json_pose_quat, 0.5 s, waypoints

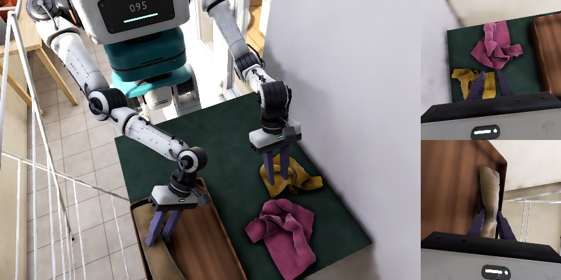R 662 -164 45, 37 -61 -70, 0 -75 66, 35. L 650 215 106, 42 -1 -91, 0 -100 1, 33. Base. Camera 896 -75 784, -54 19 -82, 38 92 -3
{"right": {"position": [0.662, -0.164, 0.045], "rotation": [0.346, 0.919, 0.067, 0.177], "gripper": 0.035}, "left": {"position": [0.650, 0.215, 0.106], "rotation": [0.005, 0.976, -0.001, 0.217], "gripper": 0.033}, "base": [0.000, 0.000, 0.000]}

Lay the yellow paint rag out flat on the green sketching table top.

{"right": {"position": [0.649, -0.135, 0.068], "rotation": [0.293, 0.935, 0.059, 0.191], "gripper": 0.039}, "left": {"position": [0.649, 0.215, 0.106]}}
